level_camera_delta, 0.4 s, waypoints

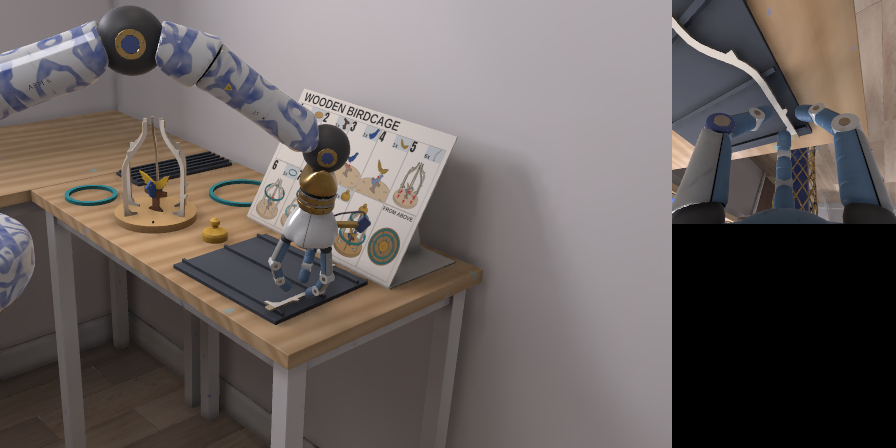R -23 626 1237, -12 99 12, -21 9 -97, 30, tips 0 -23 147, 20 12 146, -20 12 147. Base. Camera 1478, 2 38 92, 100 -6 0

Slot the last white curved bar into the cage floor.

R501501500500500499502t500492500i494497500m494503500 B500500500
